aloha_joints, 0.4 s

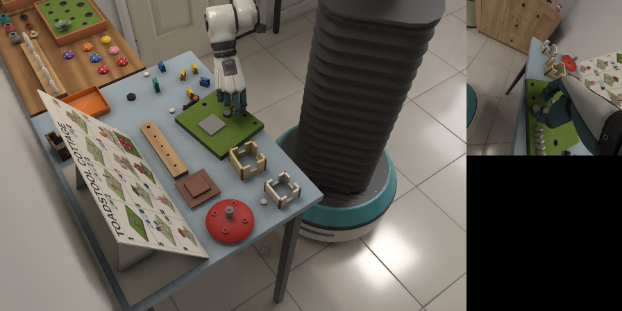R joints -24 51 126 47 -53 -3, 344 -313 851, 0 0 -100, 87 50 0, 29, tips 15 25 124, 24 69 126, 6 69 125, -10 40 66, -21 39 59. Torso joints 382. Base. Camera 1106 -76 1684, -57 -19 -80, -29 96 -2
[-0.414, 0.890, 2.199, 0.816, -0.927, -0.057, 0.30, 0.015, 0.025, 0.124, 0.024, 0.069, 0.126, 0.006, 0.069, 0.125, -0.010, 0.040, 0.066, -0.021, 0.039, 0.059, 0.382, 0.000, 0.000, 0.000]

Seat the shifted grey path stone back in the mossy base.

[-0.398, 0.805, 2.156, 0.799, -0.948, -0.136, 0.30, 0.015, 0.025, 0.124, 0.024, 0.069, 0.126, 0.006, 0.069, 0.126, -0.010, 0.040, 0.066, -0.021, 0.039, 0.059, 0.382, 0.000, 0.000, 0.000]
